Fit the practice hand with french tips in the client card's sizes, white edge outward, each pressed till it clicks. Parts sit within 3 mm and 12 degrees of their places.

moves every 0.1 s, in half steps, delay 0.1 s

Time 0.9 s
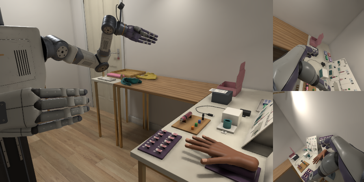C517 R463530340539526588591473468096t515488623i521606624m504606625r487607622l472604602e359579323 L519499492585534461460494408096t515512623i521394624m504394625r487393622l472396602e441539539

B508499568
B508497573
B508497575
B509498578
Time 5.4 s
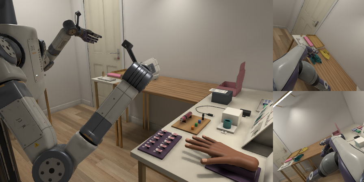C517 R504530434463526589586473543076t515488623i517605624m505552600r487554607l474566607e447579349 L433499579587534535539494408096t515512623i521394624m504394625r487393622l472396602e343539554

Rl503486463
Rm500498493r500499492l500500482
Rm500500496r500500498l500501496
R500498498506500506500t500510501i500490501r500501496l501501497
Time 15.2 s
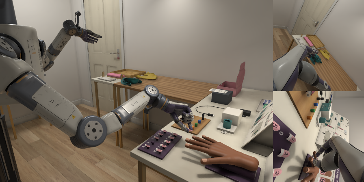C517 R558595422542564435584499554001t515535624i516558625m506544573r490540564l479539558e462570379 L434500579587534535539494408096t515512623i521394624m504394625r487393622l472396602e343539554

R548508490500504500500
R530508490
R514506492
hold
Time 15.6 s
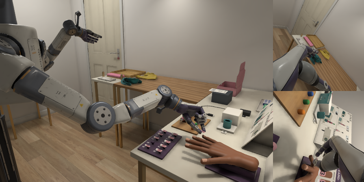C517 R569595420538564433587499549001t515535624i516558625m506544573r490540564l479539558e467563385 L433499579587534535539494408096t515512623i521394624m504394625r487393622l472396602e343539554

hold
R500502500
hold
hold
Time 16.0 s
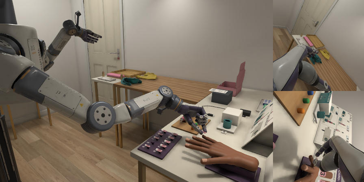C517 R569596419539564433587499550001t515535624i516558625m506544573r490540564l479539558e468563385 L433499579587534535539494408096t515512623i521394624m504394625r487393622l472396602e343539554

R500508502
R498516502
R498518500
R500514500
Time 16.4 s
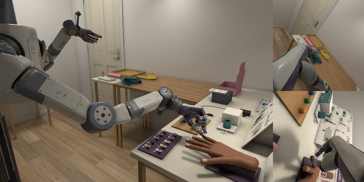C517 R569597420539564433587499550001t515535624i516558625m506544573r490540564l479539558e467563385 L433499579587534535539494408096t515512623i521394624m504394625r487393622l472396602e343539554

hold
hold
hold
hold
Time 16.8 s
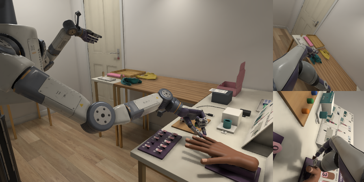C517 R569599420539564433587499550001t515535624i516558625m506544573r490540564l479539558e467563386 L433499579587534535539494408096t515512623i521394624m504394625r487393622l472396602e343539554

Rt500501500i500501500
Rt500498500i500502500
Rt500495500i499504500
Ri499504500
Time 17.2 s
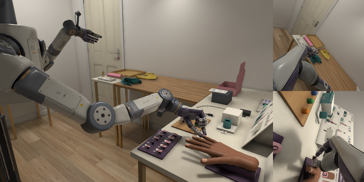C517 R569599420539564433587499550002t515534625i516559625m506544573r490540564l479539558e467563386 L433499579587534535539494408096t515512623i521394624m504394625r487393622l472396602e343539554

Rm500500501r500500501
Ri500502500l500500501
Rr500500501
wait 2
R500496500
R500488500
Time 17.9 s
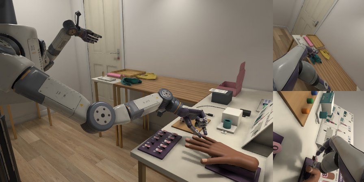C517 R569599419539564433587499550008t515530625i516563625m506544574r490540566l479539559e467563386 L433499579587534535539494408096t515512623i521394624m504394625r487393622l472396602e343539554

R498482498498500504500
R494480494494500512500
R490484488490500518500
R488492486490500518500
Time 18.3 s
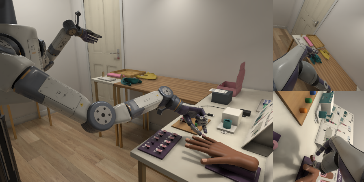C517 R569596419537564432587503550008t515530625i516563625m506544574r490540566l479539559e468563385 L433499579587534535539494408096t515512623i521394624m504394625r487393622l472396602e343539554

R490500488492500514500
R494502494
hold
hold
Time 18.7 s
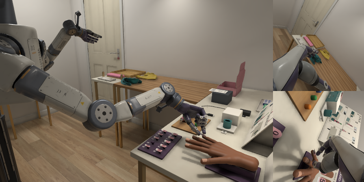C517 R566595417531563429586514549008t515530625i516563625m506544574r490540566l479539559e469561385 L433499579587534535539494408096t515512623i521394624m504394625r487393622l472396602e343539554

hold
R500504498
R500508498
R500512498
R500512500
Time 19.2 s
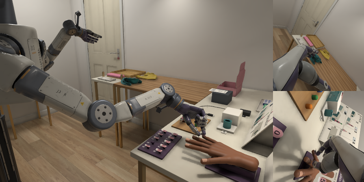C517 R566596416531563429586514549008t515530625i516562625m506544574r490540566l479539559e469562385 L433499579587534535539494408096t515512623i521394624m504394625r487393622l472396602e343539554

R498518498
R498526496i500502501
R496532496
R496536494i499503501
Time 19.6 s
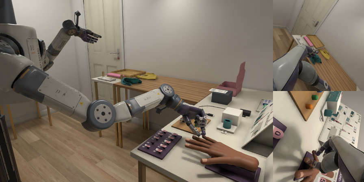C517 R566597416532562429586512550008t515530625i515562625m506544574r490540566l479539559e468562385 L433499579587534535539494408096t515512623i521394624m504394625r487393622l472396602e343539554

R496538494500502506500
R498536494m500500501
R500526496i500503501
R500518496i500504501
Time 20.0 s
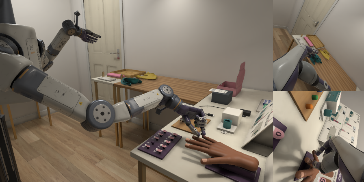C517 R566597416533562429586511549008t515530625i515562625m506544574r490540566l479539559e468562386 L432499579587534535539494408096t515512623i521394624m504394625r487393622l472396602e343539554

R502508498
R502502498
R502496498
R502492500i499505501
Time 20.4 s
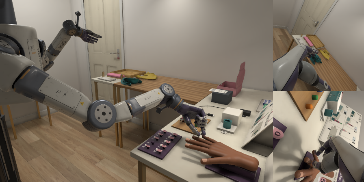C517 R566596416531563429586513549008t515530625i515563625m506544575r490540566l479539559e468562386 L433500579587534535539494408096t515512623i521394624m504394625r487393622l472396602e343539554

hold
Ri500499500
R498500500i500497499
hold
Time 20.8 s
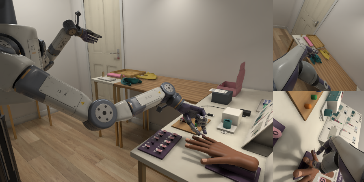C517 R566596416530563429586514549010t515530625i515566626m506544575r490540566l479539559e469561386 L433499579587534535539494408096t515512623i521394624m504394625r487393622l472396602e343539554

hold
R486496506500496500500t500497500i500503500
R470492516502494498500
R452492526502490496500
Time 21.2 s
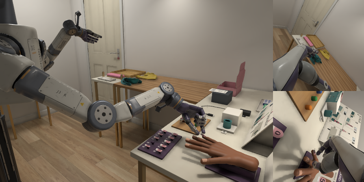C517 R565595417532563429585514550011t515528625i515565625m506544575r490540566l479539559e468562385 L434499579587534535539494408096t515512623i521394624m504394625r487393622l472396602e343539554

R438494532504486494500
R426498538504480494500
R418502542504476492500e458546458
R414508544504472492500
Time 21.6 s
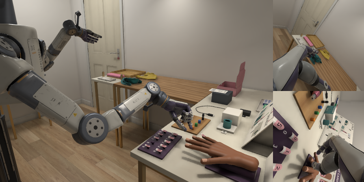C517 R552594424542564435579509560013t515527625i515566625m506544575r490540566l479539559e462571380 L433499579587534535539494408096t515512623i521394624m504394625r487393622l472396602e343539554

R412516544506470492500
R416522542506472492500
R422526540504476492500
R436528534504482494500
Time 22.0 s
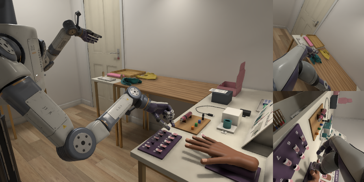C517 R535597433558563448566501575013t515527625i515566625m506544575r490540566l479539559e452579371 L433499579587534535539494408096t515512623i521394624m504394625r487393622l472396602e343539554

R452530526504486496500
R470528516502492498500
R482522508500496500500
R492514504500498500500
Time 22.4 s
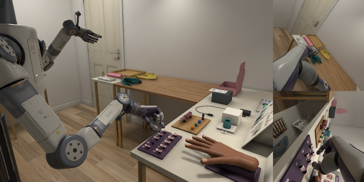C517 R527602438564562454560498580013t515527625i515566625m506544575r490540566l479539559e446584368 L433499579587534535539494408096t515512623i521394624m504394625r487393622l472396602e343539554

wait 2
R500500500
hold
R500508500
R500522500
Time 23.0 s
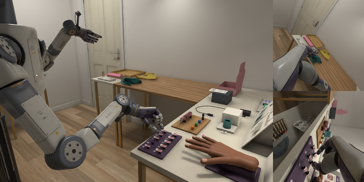C517 R526604439564562454559498581013t515527625i515566625m506544575r490540566l479539559e445584368 L433499579587534535539494408096t515512623i521394624m504394625r487393622l472396602e343539554

R500528500
R500526500
R500516500
R500508498
